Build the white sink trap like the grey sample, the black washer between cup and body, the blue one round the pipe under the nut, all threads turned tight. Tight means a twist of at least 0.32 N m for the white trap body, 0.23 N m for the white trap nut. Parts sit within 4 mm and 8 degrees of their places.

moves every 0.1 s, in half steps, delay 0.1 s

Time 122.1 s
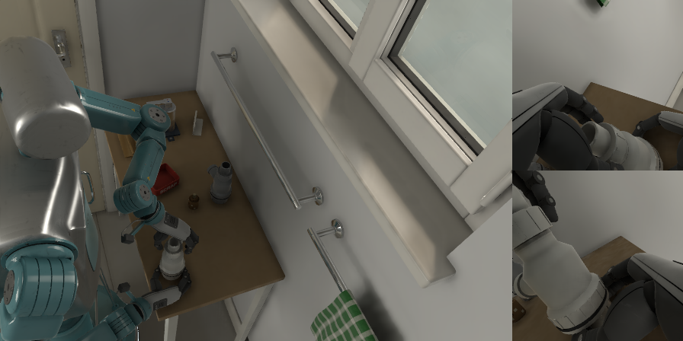C551 R490798385505531595600500495051t515512624i521578625m505579626e420756290 L490766386500600499400500492057t515490624i521417626m504417625e462727458

Rt505541488m499486497 L500502500
hold
L500500500501500501500
L500500500
hold
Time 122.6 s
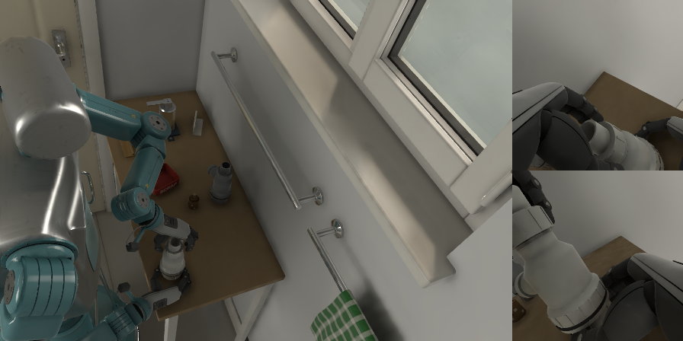C551 R490798385505531595600500495051t516512624i521578625m504579626e420756290 L490766386500600500402500479057t515490624i521417626m504417625e463728454

Lt500497500i500503500m500503500
L503500500500504500500t500495500i500505500m500505500
L503500500500506500500t500495500m500505500
L501500501500508500500t500495500i500505500m500505500
Rt503541488 L501500501500508500500t500496500i500505500m500505500
L500500500500508500500t500496500i500505500m500505500
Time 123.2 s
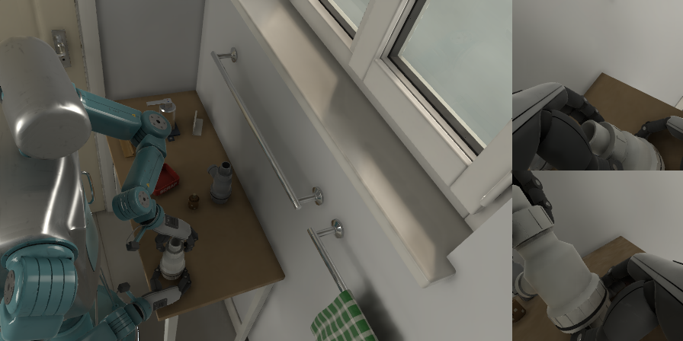C551 R490798385505531595600500495051t517512624i521578625m504579626e420756290 L490766386500600500401500483048t515485624i521422626m504423625e463728455

L500500500500510500500t500501500i500502500m500505500
L500500500500516500500t500496499i500503499m500501499
L500500500500524500500t500489499i499506499m500502499
L500500500500540500500t500481497i499510498m500503498
L499500499500560500500m500504499e492466557
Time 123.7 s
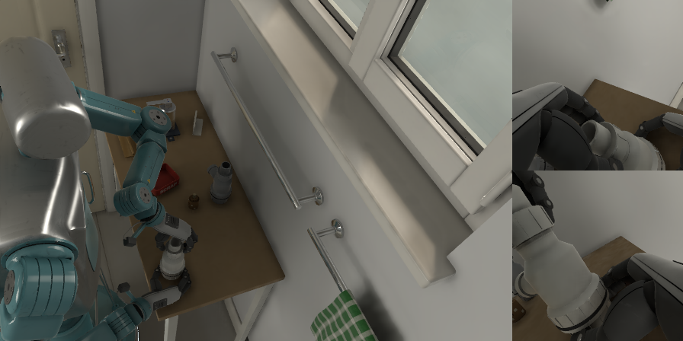C551 R490798385505531595600500495051t516512624i521578625m504579626e420756290 L490766386500600500400500496044t516484624i521425625m504426625e463726458

Rt502541488 L497502500499584501500t500482497i500513498m500506499
L497502500499602501500
L496502501499610501500e488436567
L497502500499610501500
L499500501499600501500e514416520
